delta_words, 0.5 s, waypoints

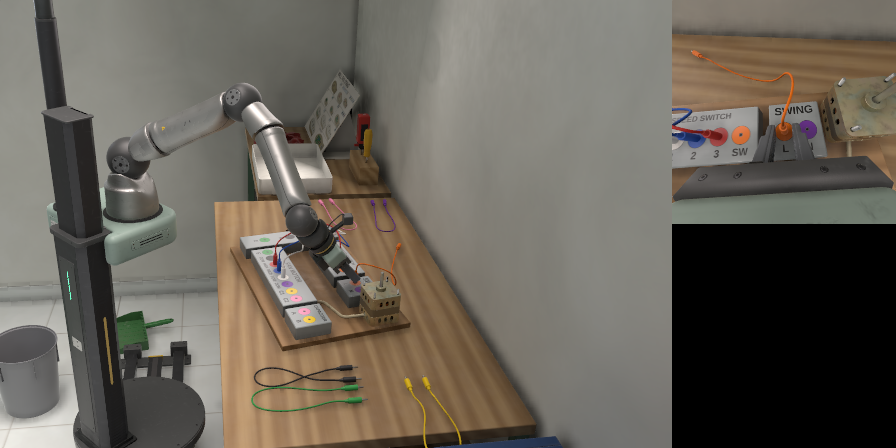R 86 869 1520, 60 77 23, 36 0 -93, 23. Base. Camera 1805, 2 43 90, 100 -5 0

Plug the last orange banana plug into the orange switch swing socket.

R left 24 up 78 near 6 tipaway 2 cw 2 tipleft 1 B500500500
